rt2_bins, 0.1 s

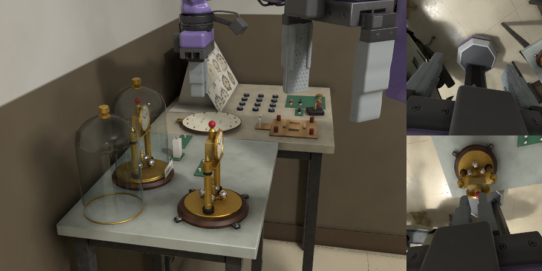R 444 -357 286, 0 0 -100, -63 -78 0, 15. L 529 126 415, 0 0 -100, 0 -100 0, 94. Base. Camera 836 472 551, -40 -84 -37, -90 44 -2

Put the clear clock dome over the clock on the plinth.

0 143 120 130 128 128 128 146 128 128 128 128 128 128 0 128 128 128
